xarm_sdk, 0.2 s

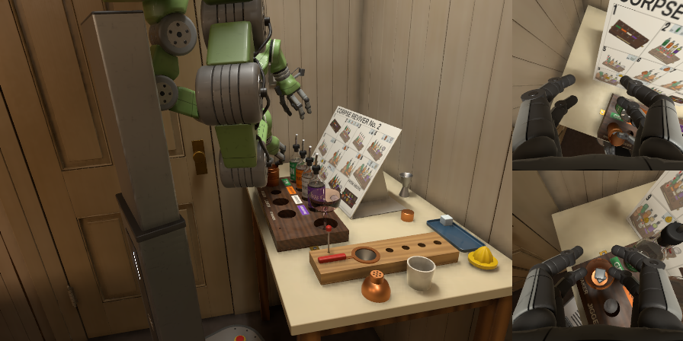R 355 145 133, 48 53 -70, 73 -68 -1, 40, tips 19 -28 147, 18 28 147, -18 25 145, -18 -25 145. L 531 201 266, 42 -2 -91, -5 -100 0, 65, tips 18 40 147, 18 -41 147, -18 -40 147, -18 40 147. Base. Camera -242 -812 529, 45 81 -36, 86 -51 -7
right.set_servo_cartesian([354.8, 144.7, 132.8, -178.8, -45.7, 46.1])
right.set_gripper_position(272)
right.move_thumb(18.6, -28.2, 146.8)
right.move_index(18.4, 28.2, 146.8)
right.move_middle(-18.4, 24.8, 145.0)
right.move_ring(-18.4, -25.1, 145.0)
left.set_servo_cartesian([531.0, 200.9, 266.3, 179.9, -25.1, -2.9])
left.set_gripper_position(438)
left.move_thumb(18.5, 40.2, 146.9)
left.move_index(18.4, -40.8, 146.9)
left.move_middle(-18.4, -40.4, 146.9)
left.move_ring(-18.4, 40.2, 146.9)
base.move(0.0, 0.0, 0.0)

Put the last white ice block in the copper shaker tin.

right.set_servo_cartesian([354.5, 143.7, 142.8, -178.9, -45.9, 46.4])
right.set_gripper_position(284)
right.move_thumb(18.6, -28.8, 146.8)
right.move_index(18.4, 29.2, 146.8)
right.move_middle(-18.4, 28.8, 146.5)
right.move_ring(-18.4, -29.0, 146.9)
left.set_servo_cartesian([530.7, 200.8, 266.5, 180.0, -25.1, -2.9])
left.set_gripper_position(436)
left.move_index(18.4, -40.7, 147.0)
left.move_middle(-18.4, -40.4, 147.0)
left.move_ring(-18.4, 40.1, 147.0)
base.move(0.1, 0.0, 0.0)
